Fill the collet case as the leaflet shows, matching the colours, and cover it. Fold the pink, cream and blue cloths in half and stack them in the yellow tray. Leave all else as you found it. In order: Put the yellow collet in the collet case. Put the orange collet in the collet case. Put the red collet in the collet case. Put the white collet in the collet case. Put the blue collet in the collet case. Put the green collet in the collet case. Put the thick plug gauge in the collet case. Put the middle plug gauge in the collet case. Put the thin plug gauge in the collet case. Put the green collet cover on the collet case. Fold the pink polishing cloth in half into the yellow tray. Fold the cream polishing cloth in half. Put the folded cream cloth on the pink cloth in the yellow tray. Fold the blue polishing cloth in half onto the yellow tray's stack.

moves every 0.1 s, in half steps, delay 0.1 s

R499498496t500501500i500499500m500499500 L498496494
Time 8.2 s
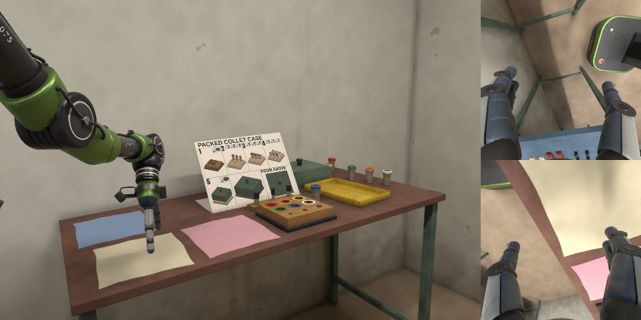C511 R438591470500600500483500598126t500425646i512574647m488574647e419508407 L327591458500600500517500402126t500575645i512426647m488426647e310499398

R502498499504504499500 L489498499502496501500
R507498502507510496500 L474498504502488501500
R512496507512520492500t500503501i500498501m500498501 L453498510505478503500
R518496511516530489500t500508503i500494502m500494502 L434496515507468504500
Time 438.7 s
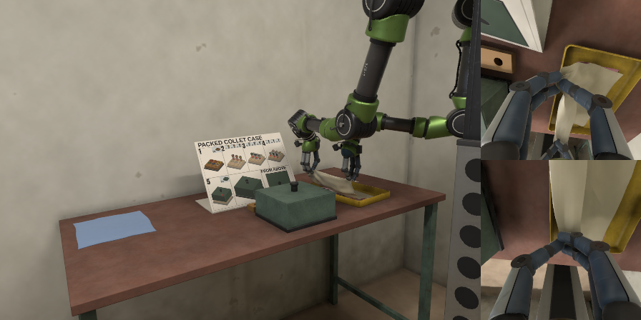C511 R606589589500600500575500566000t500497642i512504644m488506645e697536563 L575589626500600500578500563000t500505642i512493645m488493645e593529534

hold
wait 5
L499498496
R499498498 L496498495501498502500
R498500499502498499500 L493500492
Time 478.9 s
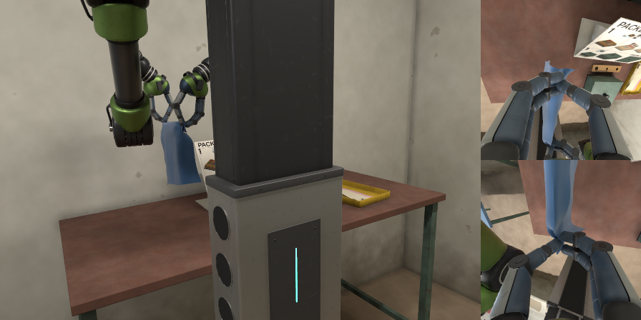C511 R459521519470594482579535550000t500493643i512508645m488507644e530535496 L434521562514599509585483550000t500502641i512496644m488497644e428520483

B481495501
B494497500
B500495500
B500490500
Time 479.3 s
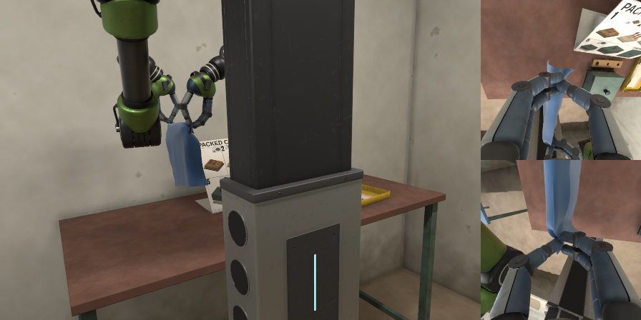C511 R463522515470594482579535550000t500493643i512508645m488507644e537535490 L439522557514599509585483551000t500502641i512496644m488497644e435520476

B499484501
B498478501
B497472501
B497466500
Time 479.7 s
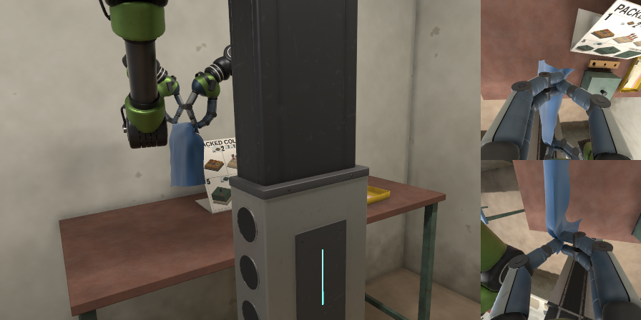C511 R469522519471594482579534551000t500493643i512508645m488507644e542535493 L444522561515598509584483551000t500502641i512496644m488497644e441520479

B497461500
B497457501
B497452501
B497448501
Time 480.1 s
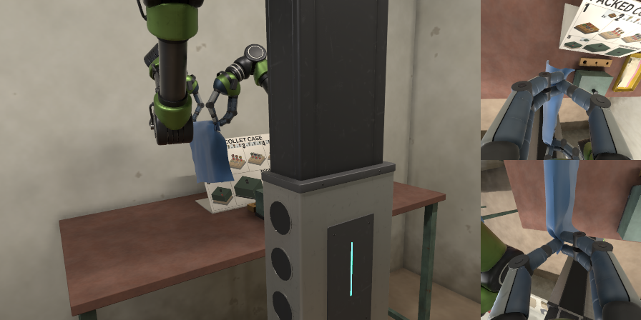C511 R485522526471594482579535551000t500493643i512508645m488507644e557535500 L460522568515599509584483551000t500502641i512496644m488497644e455520486

B496444501
B496441502
B495438502
B495436501
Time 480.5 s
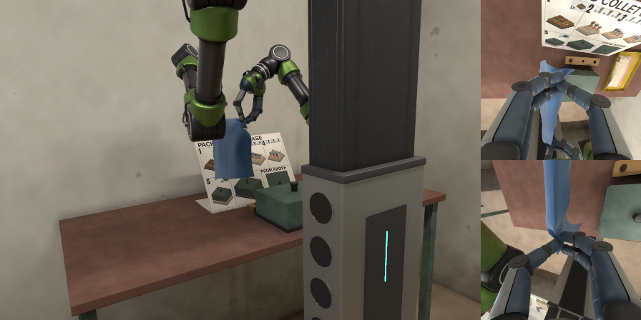C511 R506522537471594482579535551000t500493643i512508645m488507644e578535511 L481522579515599509584483551000t500502641i512496644m488497644e476520496

B495434501
B496432501
B495431502
B495430502
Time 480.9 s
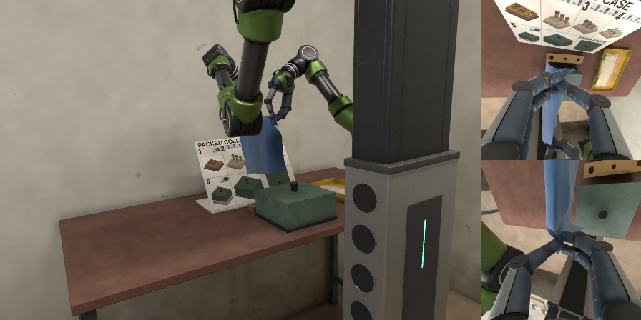C511 R532522550471594481579535551000t500493643i512508645m488507644e603535523 L507522592515599509584483552000t500502641i512496644m488497644e502520508

B495431501
B495431501
B495432502
B495434502
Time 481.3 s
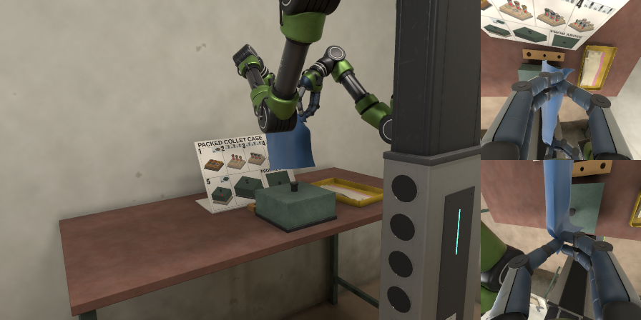C511 R559522563471594481578535552000t500493643i512508645m488507644e630535537 L533522605514599509584483552000t500502641i512496644m488497644e528520522

B496436501
B496439501
B496442501
B496445501
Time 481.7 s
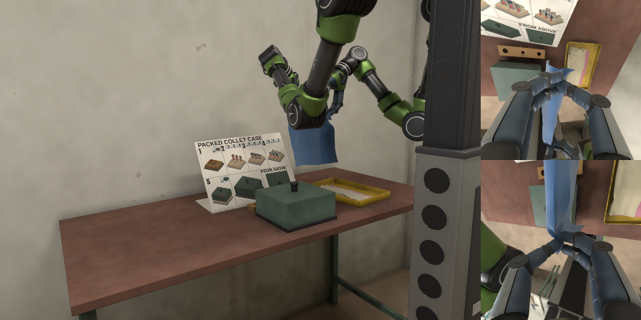C511 R583522576471594481578535552000t500493643i512508645m488507644e654535550 L557522617514599509583483553000t500502641i512496644m488497644e553520534

B496448501
B496453501
B497458501
B498463501
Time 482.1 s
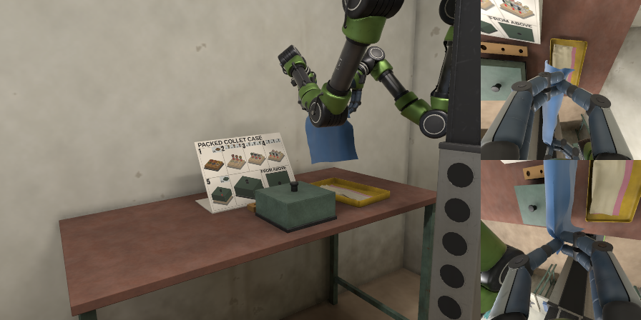C511 R602522586471594481578535552000t500493643i512508645m488507644e674535560 L576522627514599509583483553000t500502641i512496644m488497644e573520544

B498467501
B498473501
B498479500
B499485500
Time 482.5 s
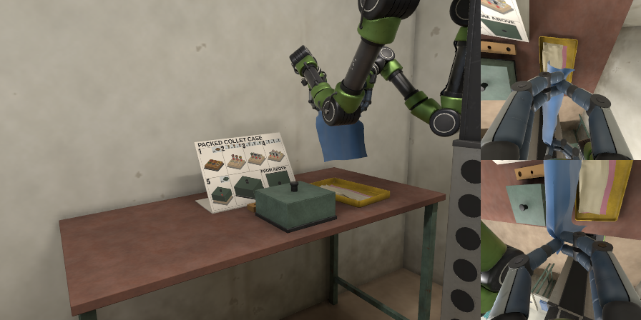C511 R613522592471594481578535552000t500493643i512508645m488507644e687535567 L588522633514599509583483553000t500502641i512496644m488497644e585520550

B499490500
hold
hold
hold
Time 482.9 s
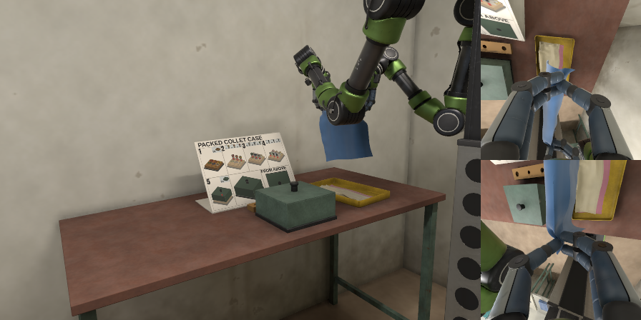C511 R617522593471594481578535552000t500493643i512508645m488507644e691535569 L591522634514599509583483553000t500502641i512496644m488497644e590520552

hold
hold
hold
hold
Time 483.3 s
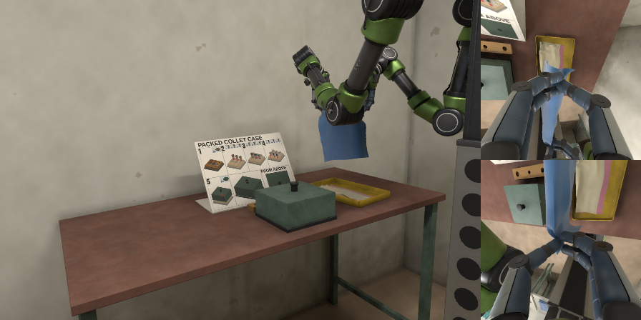C511 R616522593471594481578535552000t500493643i512508645m488507644e691535569 L590522634515599509583483553000t500502641i512496644m488497644e590520552

hold
hold
hold
hold
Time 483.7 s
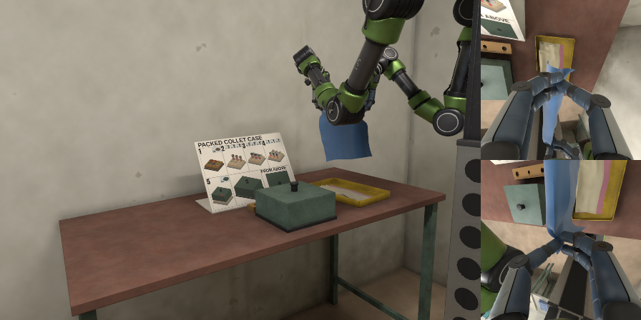C511 R616522593471594481578535552000t500493643i512508645m488507644e691535569 L590522634514599509583483553000t500502641i512496644m488497644e590520552

hold
hold
hold
hold
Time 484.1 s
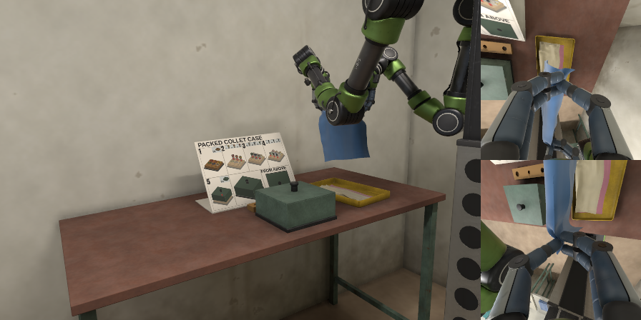C511 R616522593471594481578535552000t500493643i512508645m488507644e691535569 L590522634514599509583483553000t500502641i512496644m488497644e590520552

hold
hold
hold
hold
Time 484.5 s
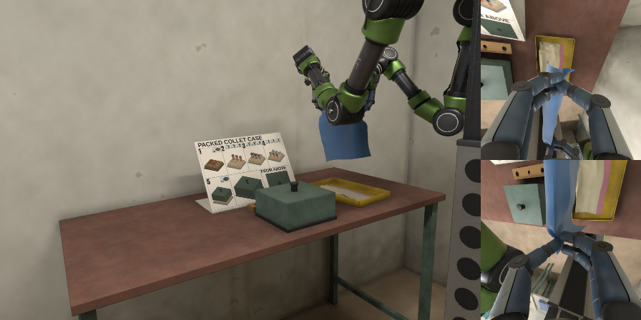C511 R616522593471594481578535552000t500493643i512508645m488507644e691535569 L590522634514599509583483553000t500502641i512496644m488497644e590520552

hold
hold
hold
hold
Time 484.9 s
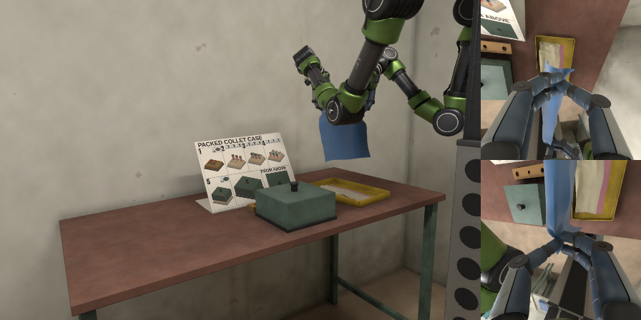C511 R616522593471594481578535552000t500493643i512508645m488507644e691535569 L590522634514599509583483553000t500502641i512496644m488497644e590520552

hold
hold
hold
hold
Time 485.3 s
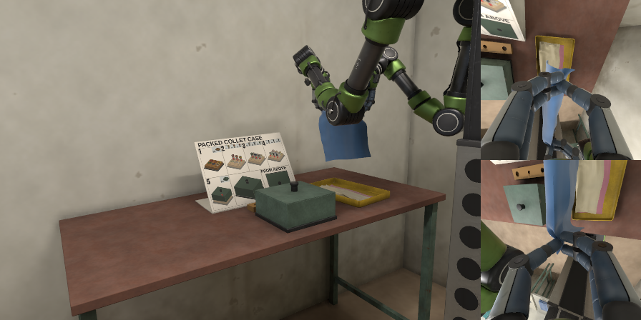C511 R616522593471594481578535552000t500493643i512508645m488507644e691535569 L590522634514599509583483553000t500502641i512496644m488497644e590520552

hold
hold
hold
hold
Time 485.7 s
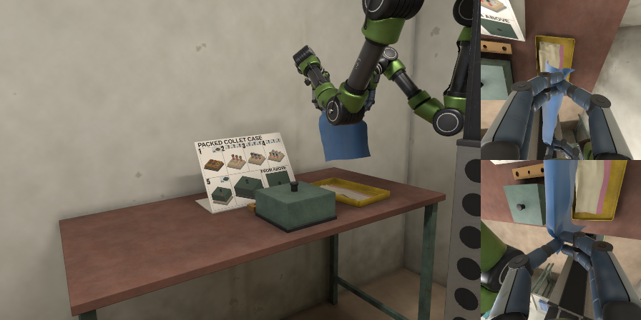C511 R616522593471594481578535552000t500493643i512508645m488507644e691535569 L590522634514599509583483553000t500502641i512496644m488497644e590520552

hold
hold
hold
hold
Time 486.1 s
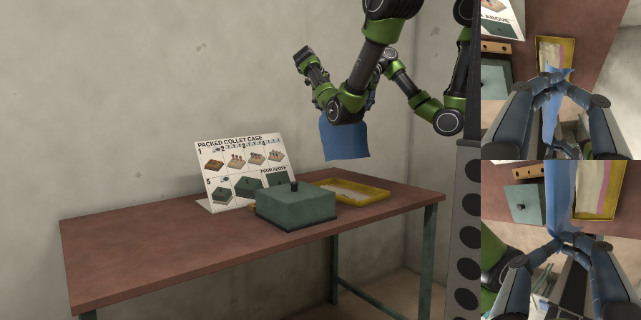C511 R616522593471594481578535552000t500493643i512508645m488507644e691535569 L590522634514599509583483553000t500502641i512496644m488497644e590520552

hold
hold
hold
R503506503502500499500 L501502502502500501500
R507514508502500501500 L502506506503500503500
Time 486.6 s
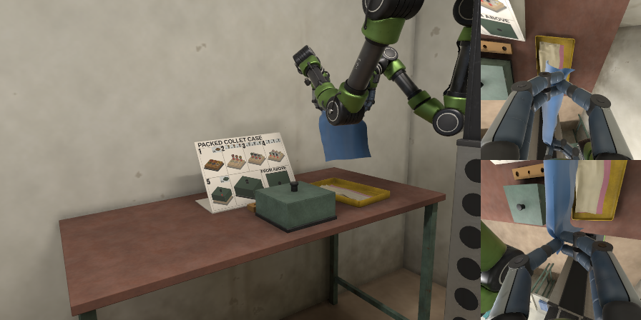C511 R616522593471594481578535552000t500493643i512508645m488507644e691535569 L590522634514599509583483553000t500502641i512496644m488497644e590520552

R514526513505500503500 L509514510504498507500
R521538515507502504500 L520522513505498509500
R530550518510504505500 L532530516505498511500
R537558520510504505500 L539536520506498513500
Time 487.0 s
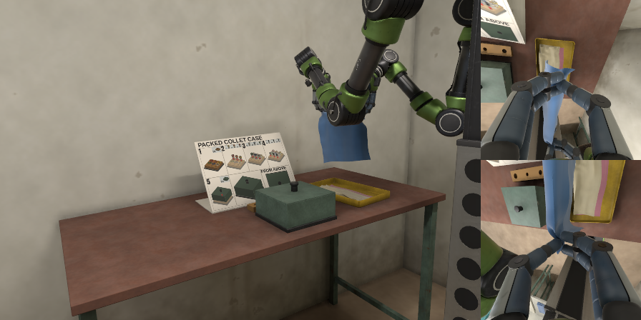C511 R618525595470594483577534553000t500493643i512508645m488507644e694536567 L591524636512599511583484553000t500502641i512496644m488497644e591520552

R545564524512504505500 L547542524506498515500
R550568527511504503500t500513493 L552548527505500517500
R555570530513504502500 L557550529505500517500
R558570533513504500500 L560550532505500517500
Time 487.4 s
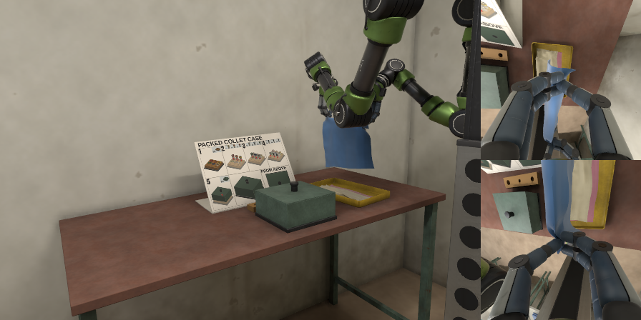C511 R624536599467594489578533553000t500493643i512507645m488507644e702536558 L598531640504599514584489554000t500502641i512496644m488497644e596522550

R560568534513504500500 L562550534505500515500
R561566536513504500500 L565550535504500513500
R561562536512502499500 L565548535503500512500
R560558534510502497500 L562546534501500512500
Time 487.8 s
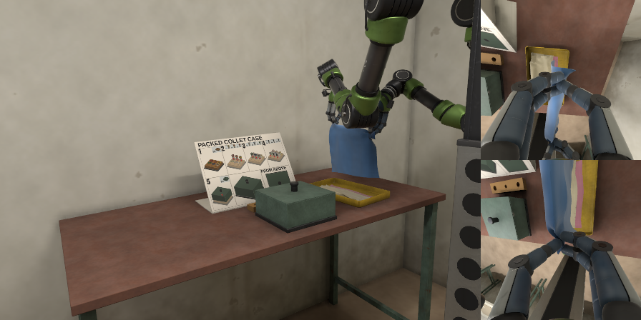C511 R633547605466594496579531554000t500493643i512507645m488507644e706535549 L608539646495599515584496553000t500502641i512496644m488497644e602523550

R555552532509502495500 L558544533
R553548530 L553542530502500506500
R545542526507500496500 L547538526
R489490491498500501500 L491490490500500500500t500504505i500500503m500500503
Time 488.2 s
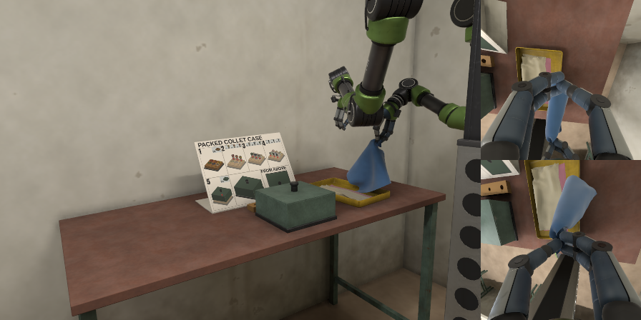C511 R643556611467594501579527554000t500493643i512507645m488506644e706535544 L617547652490598515584500554000t500502641i512496644m488497644e607522552

L473478481499500498500m500499503
Lt500502504m500500502
R488490489500500500500 Lt500496498i500505498m500505498
Lt500494497i500506497
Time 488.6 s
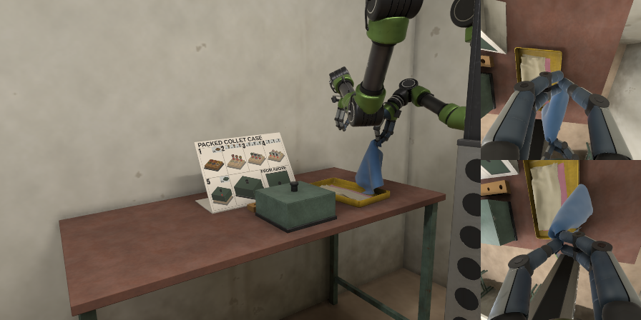C511 R642555611467594500579527554000t500493643i512507645m488506644e707535545 L616546651490598516584500554000t500505645i512495647m488495647e606522552

Lt500494497m500506497
Lt500489494i500510495m500510495
L501498498t500488494i500510495m500510495
Li500510495
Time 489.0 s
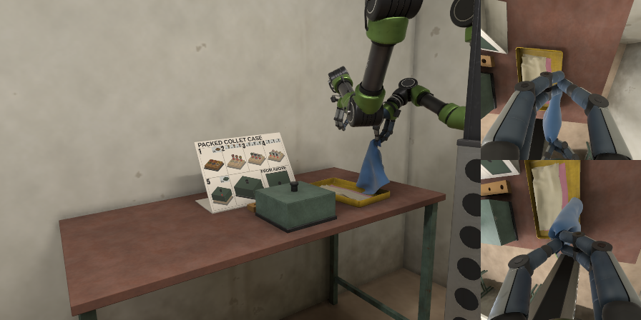C511 R642555610467594500579527554000t500493643i512507645m488506644e707535545 L616546651490598515585500553000t500503644i512497646m488497646e606522552

Lt500488494i500511495m500511495
Lt500489494i500510495m500510495
Lt500490495m500510496
Lm500509496
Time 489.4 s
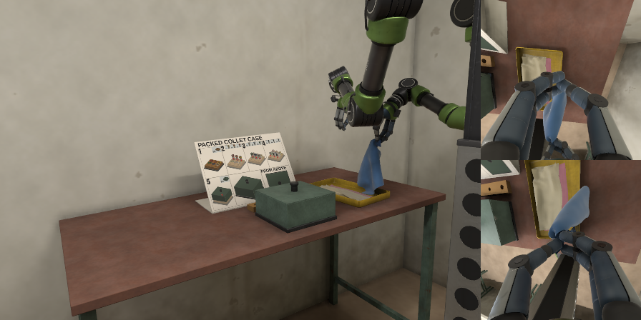C511 R641555610467594500579527554000t500493643i512507645m488506644e707535545 L616546651490598515585500553000t500502644i512497646m488497646e606522552

hold
Lt500491496i500508496m500508496
hold
Lt500492496
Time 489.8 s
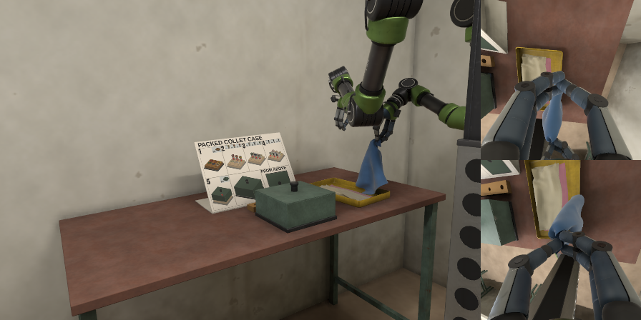C511 R642555610467594500579527554000t500493643i512507645m488506644e707535545 L616546651490598515585500553000t500502644i512497646m488497646e606522552

Lt500493497i500507497m500507497
hold
hold
Lt500494497i500506497m500505497
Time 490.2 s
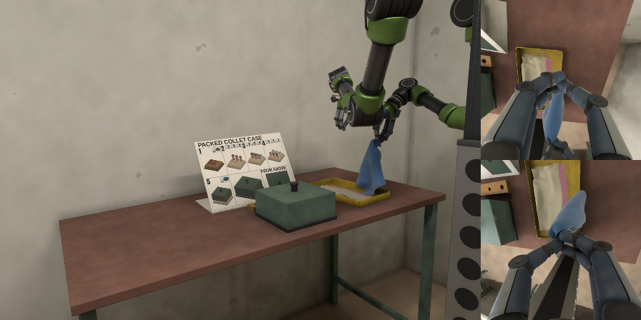C511 R641555610467594500579527554000t500493643i512507645m488506644e707535545 L616546651490598515585500553000t500503644i512497646m488497646e606522552

Lt500495498i500505498m500505498
Lt500494497i500506497
Lm500506497
Lt500495497i500505497m500505497
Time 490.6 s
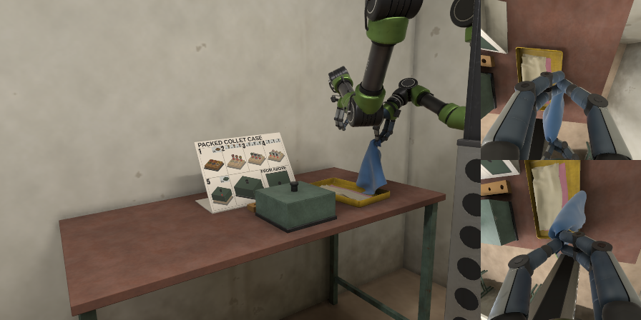C511 R641555610467594500579527554000t500493643i512507645m488506644e707535545 L616546651490598515585500553000t500503644i512497646m488497646e606522552

Lt500494497i500506497m500506497
Lt500492496i500508497m500508497
Lt500489494i500510495m500510495
Lt500490495m500509496
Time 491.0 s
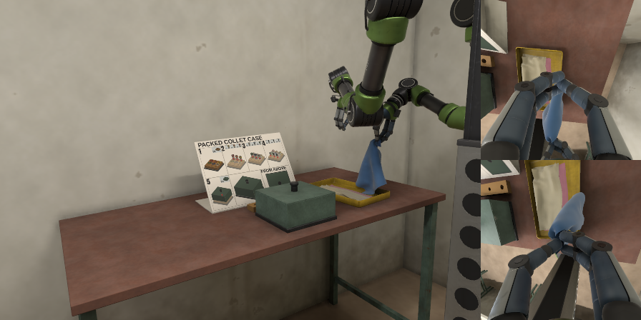C511 R641555610467594500579527554000t500493643i512507645m488506644e707535545 L616546651490598515585500553000t500503644i512497646m488497646e606522552

Lt500492496i500507496m500507496
Lt500491495i500508496m500508496
Lt500490495i500509496m500509496
Lt500489494i500510495
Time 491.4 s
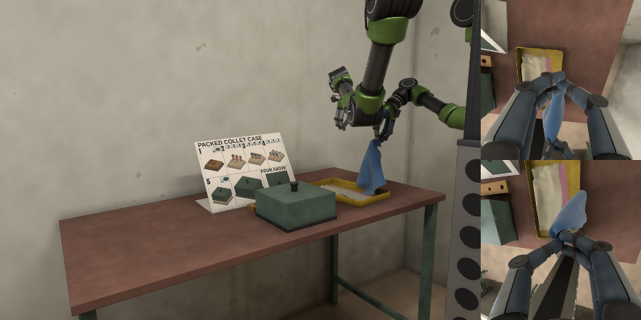C511 R641555610467594500579527554000t500493643i512507645m488506644e707535545 L616546651490598515585500553000t500502644i512497646m488498646e606522552

Lm500510495
Lt500490495i500509496m500509496
Li500509495
hold
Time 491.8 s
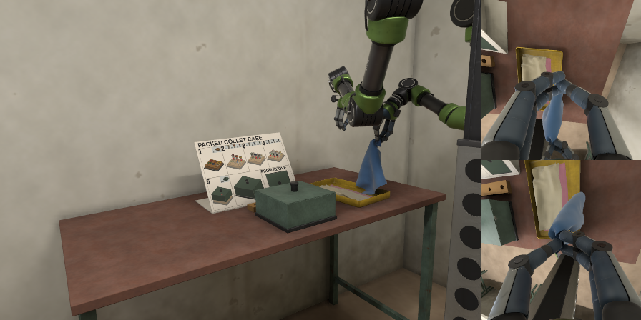C511 R641555610467594500579527554000t500493643i512507645m488506644e707535545 L616546651490598515585500553000t500502643i512498646m488498646e606522552

hold
hold
Lm500510495
hold
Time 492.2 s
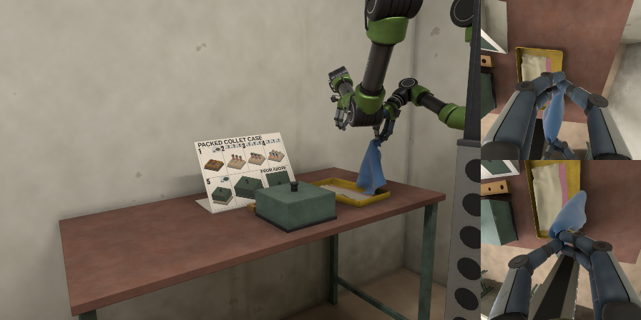C511 R641555610467594500579527554000t500493643i512507645m488506644e707535545 L616546651490598515585500553000t500502643i512498646m488498646e606522552

Lt500489494i500510495
hold
hold
hold
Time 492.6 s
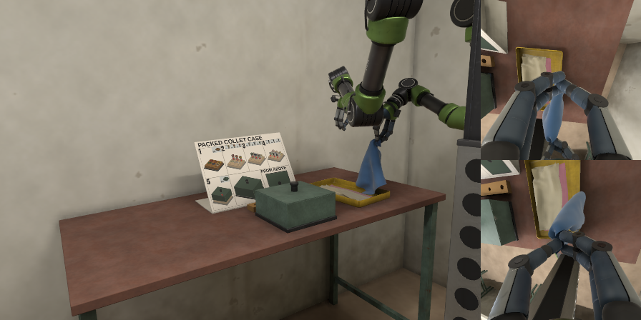C511 R641555610467594500579527554000t500493643i512507645m488506644e707535545 L616546651490598515585500553000t500502643i512498646m488498646e606522552

hold
hold
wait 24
R499488498501500502500 L488494493499500498500
R498476499 L474488491497500497500t500493496i500507496m500507496
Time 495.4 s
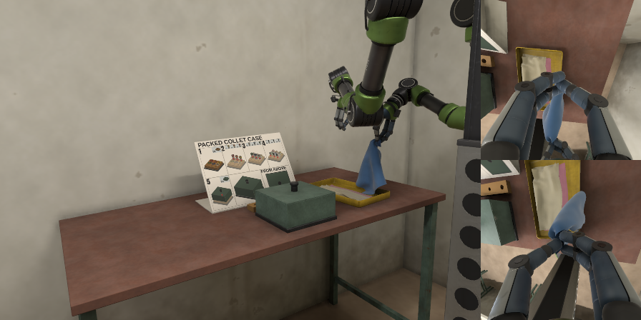C511 R641555610467594500579527554000t500493643i512507645m488506644e707535545 L616546651490598515585500553000t500502643i512498646m488498646e606522552

R494460502501500504500 L456480486496500495500t500506500i500494499m500494499
R492448502501500504500 L445474483494500493500t500507502i500494501m500494501
R490442503502502506500 L436470481493500492500t500516502i500486501m500486501
R490438501 L434470480493500492500t500508502i500493501m500493501
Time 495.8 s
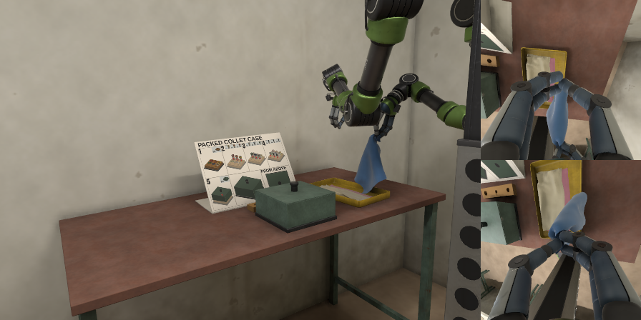C511 R641549611465594501579529554000t500493643i512507645m488506644e706535547 L609543649493599513585499553000t500507644i512493646m488493646e604521552

R488438501502502506500 L431472479493500492500t500513501i500488501m500488501
R484438503 L433474478493500492500t500504500i500496500m500496500
R478442502500500506500 L431478477495500489500t500511500i500489500m500489500
R474444504 L429482477495500489500t500503500i500496500m500496500
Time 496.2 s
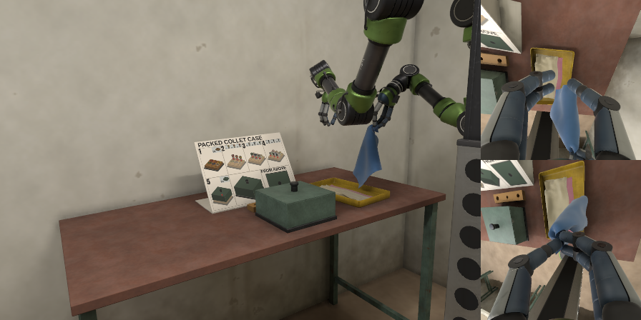C511 R639539612463593502579530554000t500493643i512507645m488506644e704536551 L598539646498600510584497554019t500519645i512483647m488483647e598520554

R470446505499500504500 L428486475495500489500t500510500i500489500m500489500
R466446506499500504500 L428488475495500491500t500504500i500496500m500496500
R468450503499500504500 L432490476497500490500t500511500i500489500m500489500
R470456503499500504500 L439490476497502490500t500503500i500497500m500496500
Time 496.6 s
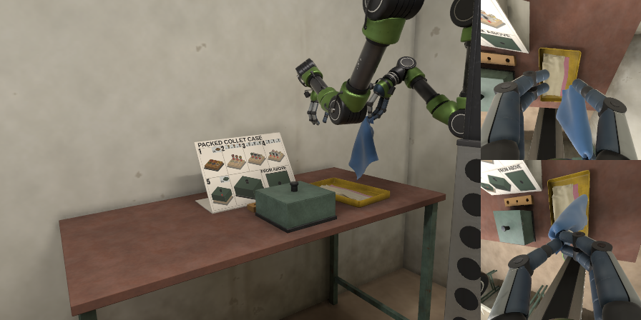C511 R634530613461592501578533554000t500493643i512507645m488506644e701536558 L587536642504600507584493554036t500527645i512474647m488474647e592519554

R475464501 L450492479498502492500t500510500i500489500m500489500
R480472502 L462492484498500494500t500516500i500484500m500484500
L478494490499500496500t500517500i500483500m500483500
R496490499501500502500
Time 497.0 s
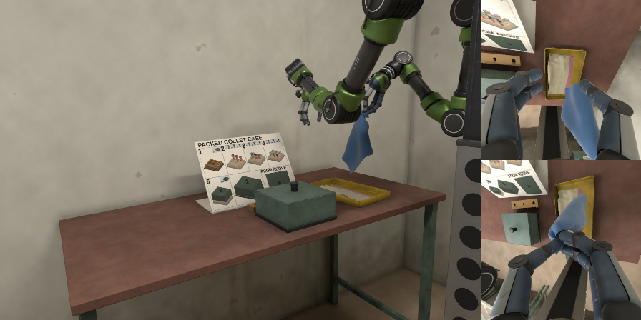C511 R629525614459591501577534554000t500493643i512507645m488506644e698536564 L579535640509599506584490553063t500541646i512461647m488461647e587518554

R499496498 L497498497
hold
hold
hold
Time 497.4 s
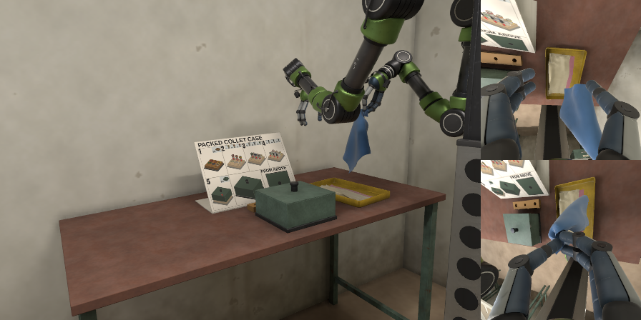C511 R629524614459591501577534554000t500493643i512507645m488506644e697536565 L578535639509599506584489553079t500549645i512453647m488452647e586518554

hold
hold
hold
hold
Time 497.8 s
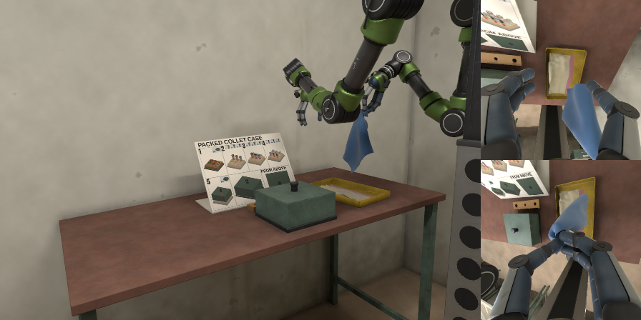C511 R629524614459591501577534554000t500493643i512507645m488506644e697536565 L578535639509599506584489553079t500549645i512453647m488452647e586518554

hold
hold
hold
hold
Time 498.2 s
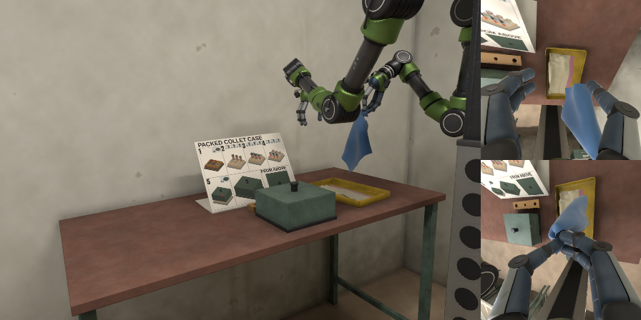C511 R629524614459591501577534554000t500493643i512507645m488506644e697536565 L578535639509599506584489553079t500549645i512453647m488452647e586518554

hold
hold
hold
hold
